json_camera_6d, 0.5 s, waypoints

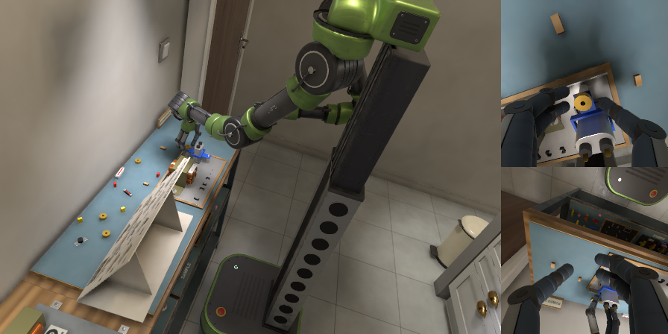R -22 -144 1581, -52 60 61, 11 75 -65, 29, tips 0 -24 145, 12 22 146, -12 22 147. L -264 -91 1536, -21 76 61, 61 -39 69, 39, tips 0 28 145, 12 -28 146, -12 -27 147. Base. Camera 1021, 21 -75 -62
{"right": {"position": [-0.022, -0.144, 1.581], "rotation": [0.846, 0.268, 0.460, 0.115, 0.752, -0.649], "gripper": 0.029, "thumb": [0.000, -0.024, 0.145], "index": [0.012, 0.022, 0.146], "middle": [-0.012, 0.022, 0.147]}, "left": {"position": [-0.264, -0.091, 1.536], "rotation": [-0.761, -0.523, 0.383, 0.612, -0.386, 0.690], "gripper": 0.039, "thumb": [0.000, 0.028, 0.145], "index": [0.012, -0.028, 0.146], "middle": [-0.012, -0.027, 0.147]}, "base": [0.000, 0.000, 0.000]}

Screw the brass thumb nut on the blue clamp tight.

{"right": {"position": [-0.022, -0.144, 1.580], "rotation": [0.847, 0.267, 0.460, 0.114, 0.753, -0.648], "gripper": 0.030, "thumb": [0.000, -0.024, 0.145], "index": [0.012, 0.023, 0.147], "middle": [-0.012, 0.023, 0.147]}, "left": {"position": [-0.265, -0.089, 1.530], "rotation": [-0.928, -0.309, 0.207, 0.350, -0.534, 0.770], "gripper": 0.041, "thumb": [0.000, 0.029, 0.146], "index": [0.012, -0.029, 0.146], "middle": [-0.012, -0.028, 0.146]}, "base": [0.000, 0.000, 0.000]}
